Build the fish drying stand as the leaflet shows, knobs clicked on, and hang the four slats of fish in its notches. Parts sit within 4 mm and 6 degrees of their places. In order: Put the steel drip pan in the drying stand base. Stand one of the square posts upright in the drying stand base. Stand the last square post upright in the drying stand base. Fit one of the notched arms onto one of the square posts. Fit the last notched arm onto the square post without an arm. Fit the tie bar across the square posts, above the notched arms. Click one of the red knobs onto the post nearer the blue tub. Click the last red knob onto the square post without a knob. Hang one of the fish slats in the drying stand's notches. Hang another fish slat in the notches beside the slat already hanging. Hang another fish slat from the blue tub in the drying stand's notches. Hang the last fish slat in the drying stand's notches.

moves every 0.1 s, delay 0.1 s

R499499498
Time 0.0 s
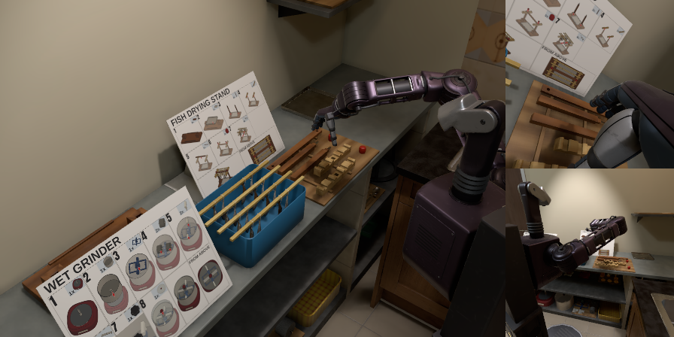C537 R556712578500600500450500587081t513490603i518589604m503590605r489590602l476588586e636663556

hold
Ri501500500r500491501l500498501
R500500499m501500500r500464495l502480506
Ri502500500m502500500r502447472l505455497
Rr502458456l506449473
Rr502482464l503470461
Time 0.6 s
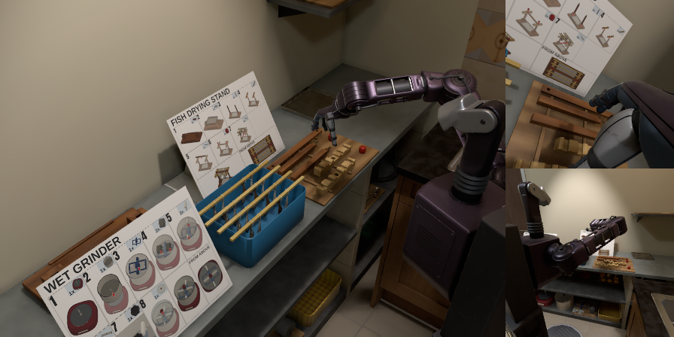C537 R556713578500600500450500587081t513490603i519589604m504590605r490551595l479564591e636663556

Rl502491469
Rl500500489
Rr500501496l501500496
R500497499
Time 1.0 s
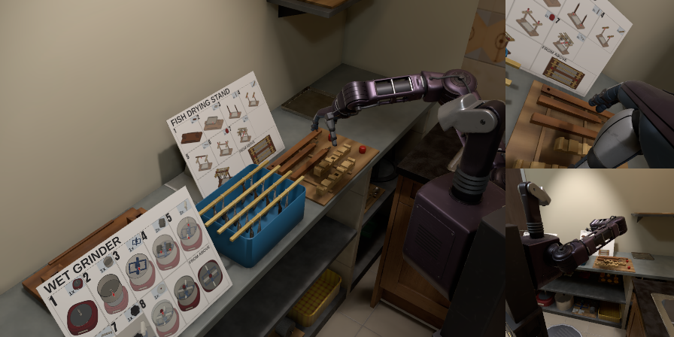C537 R556713578500600500450500587081t513489603i520589604m505590605r492533559l482532552e636663556

R499491498r500500498e500491500
R499482498l500500499e500483500
R499475498e500477500
R500472499e500475499
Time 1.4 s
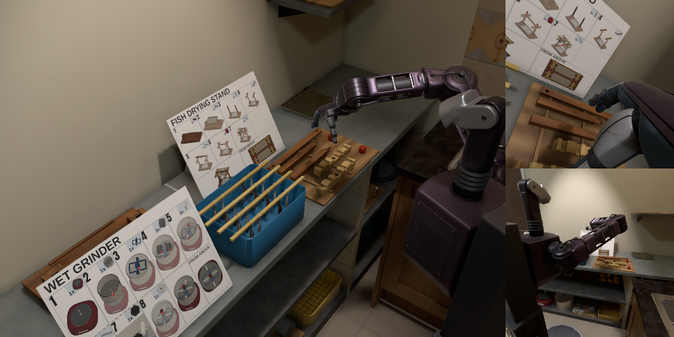C537 R556708578500600500450500587081t513489603i520589604m505590605r492534556l482532550e636657556

R500474499e500476499
R500477499e500478500
R499478498e500479500
R499478498e500479500
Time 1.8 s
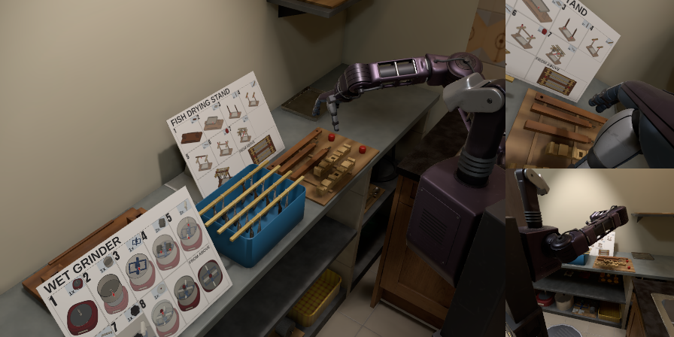C537 R556698578500600500450500587081t513489603i520589604m505590605r492533556l482532550e636650556

R499478498e500479500
R500478499e500479500
R500482499e500481501
R500489499e500485501
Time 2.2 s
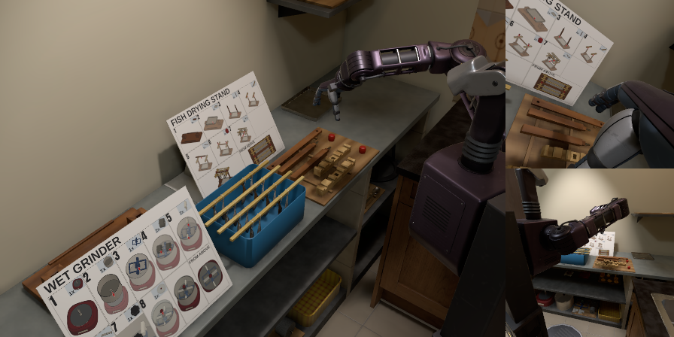C537 R556689578500600500450500587081t513489603i520589604m505590605r492533556l482532550e636639556

hold
hold
R499499498
hold
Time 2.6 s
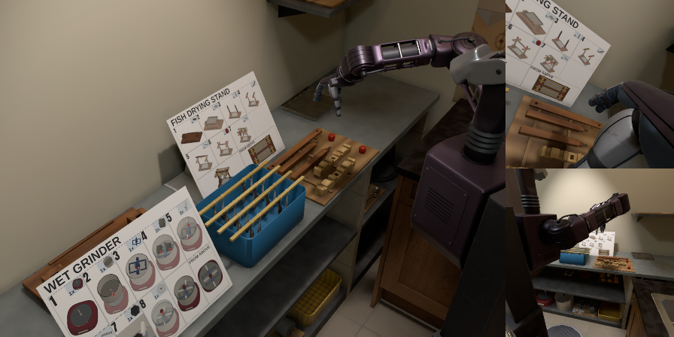C537 R556687578500600500450500587081t513489603i520589604m505590605r492533556l482532550e636637556

hold
B501499501
B505496505
B512489511
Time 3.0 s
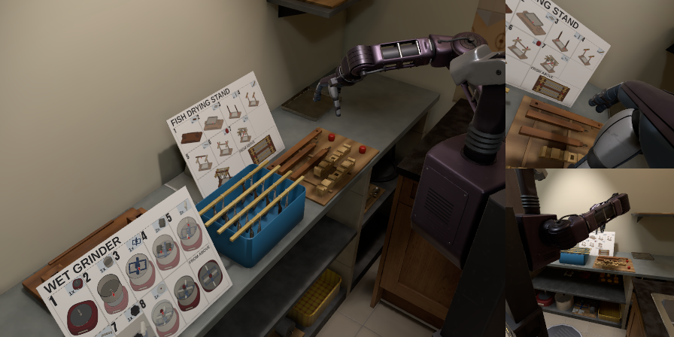C537 R556687578500600500450500587081t513489603i520589604m505590605r492533556l482532550e636637556

B521481520
B530473528
B538467534
B543462539
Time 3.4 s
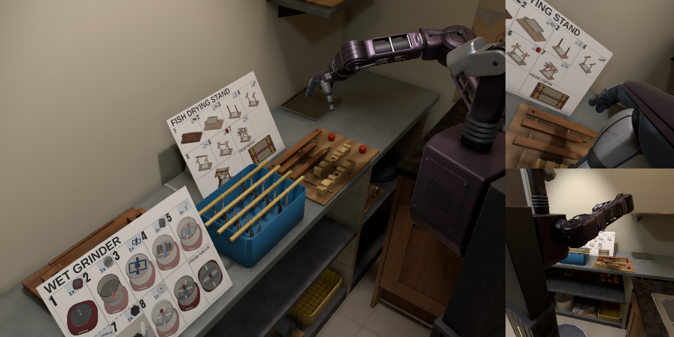C537 R549687588500600500443500582081t513489603i520589604m505590605r492533556l482532550e630637574

B547459543
B550458545
B551458546
B550458546
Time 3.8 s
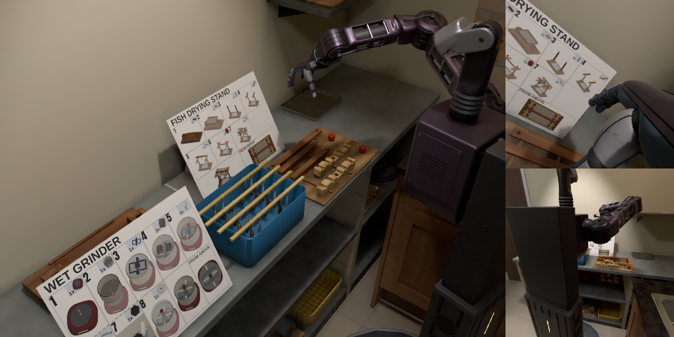C537 R535687606500600500433500574081t513489603i520589604m505590605r492533556l482532550e618637602

B548459544
B545461540
B540465537
B533471531
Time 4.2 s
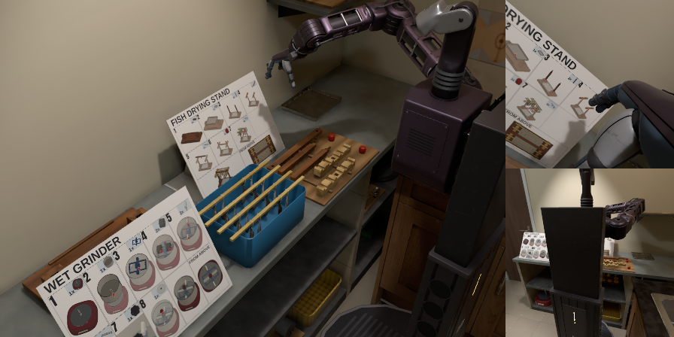C537 R522687619500600500425500566081t513489603i520589604m505590605r492533556l482532550e607637621

B525478524
B518484516
B509492508
hold
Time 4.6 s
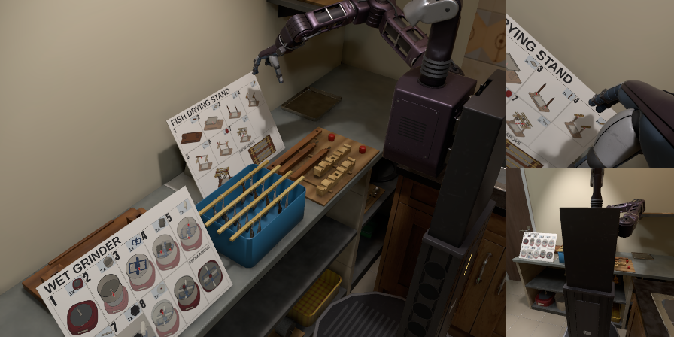C537 R514687625500600500421500561081t513489603i520589604m505590605r492533556l482532550e597637634

hold
hold
hold
hold
